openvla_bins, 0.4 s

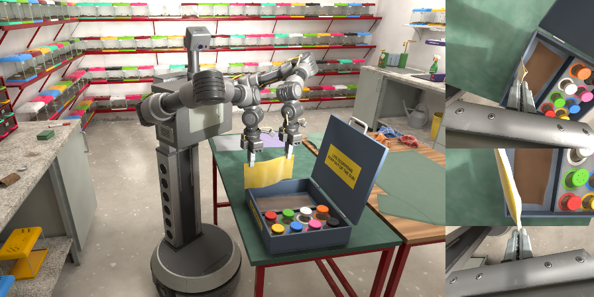R 118 63 1260, 0 91 42, 39 39 -83, 2. L 289 31 1326, 0 91 42, 39 39 -84, 2. Base. Camera 799, 0 -91 -42

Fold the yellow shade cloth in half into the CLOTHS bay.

140 133 115 128 135 132 2 143 137 107 128 137 132 3 128 128 128
